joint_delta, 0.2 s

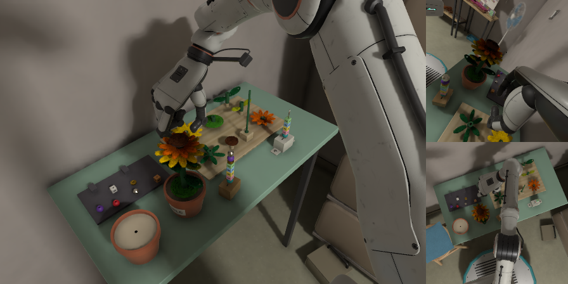R joints 24 47 72 -116 -97 86, 642 -133 877, -3 1 -100, 1 100 1, 17, tips 24 38 155, 25 90 157, 9 62 105, -14 57 94, -31 55 84. Torso joints 497. Base. Camera 156 181 1368, 57 -48 -67, -65 -76 -2

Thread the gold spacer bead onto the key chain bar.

R447543449502473489495t501504499i500498500m500500500r500500500l500500500 B500500500
